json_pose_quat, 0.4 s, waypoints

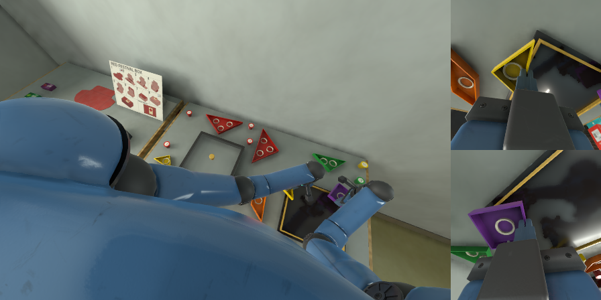R 452 -426 73, -1 -1 -100, -91 42 0, 2. L 441 -200 62, 0 -1 -100, 25 -97 1, 2. Base. Camera 91 37 850, 45 20 -87, 41 -91 1
{"right": {"position": [0.452, -0.426, 0.073], "rotation": [0.005, 0.540, -0.841, 0.001], "gripper": 0.002}, "left": {"position": [0.441, -0.200, 0.062], "rotation": [0.005, 0.992, 0.127, -0.003], "gripper": 0.002}, "base": [0.000, 0.000, 0.000]}

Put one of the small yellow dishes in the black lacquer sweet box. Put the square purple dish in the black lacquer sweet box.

{"right": {"position": [0.452, -0.431, 0.070], "rotation": [0.000, 0.540, -0.841, 0.001], "gripper": 0.000}, "left": {"position": [0.442, -0.205, 0.062], "rotation": [-0.002, 0.992, 0.127, 0.000], "gripper": 0.000}, "base": [-0.004, -0.074, -0.151]}
